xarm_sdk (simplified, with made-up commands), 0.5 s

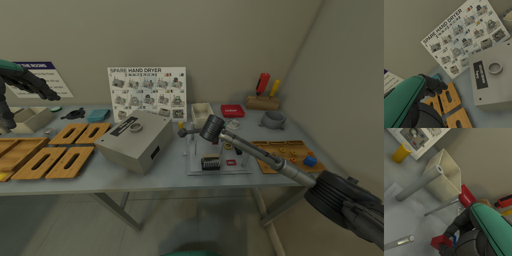R 539 -121 61, 9 -28 -96, 99 -11 13, 2, tips 13 35 123, 16 58 127, 7 45 62, -10 43 56, -22 41 51. L 417 363 312, 0 0 -100, -100 0 0, 96, tips 15 12 123, 21 -106 124, 4 -106 125, -13 -107 122, -28 -104 102. Base. Camera 145 -3 479, 75 -3 -66, -3 -100 0
right.set_servo_cartesian([539.4, -120.9, 60.5, 172.3, 15.5, 81.8])
right.set_gripper_position(14)
right.move_thumb(13.3, 34.6, 123.4)
right.move_index(15.7, 57.6, 126.5)
right.move_middle(6.6, 44.8, 62.4)
right.move_ring(-9.9, 43.3, 55.6)
right.move_little(-21.7, 41.5, 51.0)
left.set_servo_cartesian([416.9, 363.5, 311.7, 179.9, 0.0, -89.9])
left.set_gripper_position(850)
left.move_thumb(15.1, 12.0, 123.1)
left.move_index(21.1, -105.7, 124.2)
left.move_middle(4.0, -106.2, 125.3)
left.move_ring(-12.5, -106.9, 121.6)
left.move_little(-28.1, -104.4, 102.2)
base.move(0.0, 0.0, 0.0)

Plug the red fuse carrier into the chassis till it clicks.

right.set_servo_cartesian([539.0, -120.4, 50.1, 172.2, 15.2, 82.0])
right.set_gripper_position(0)
right.move_thumb(16.4, 52.1, 116.8)
right.move_index(18.9, 41.8, 120.7)
right.move_middle(6.5, 44.8, 63.2)
right.move_ring(-10.0, 43.5, 55.4)
right.move_little(-21.3, 41.5, 51.0)
left.set_servo_cartesian([416.8, 363.7, 311.4, 179.9, 0.0, -89.9])
base.move(0.0, 0.2, 0.0)
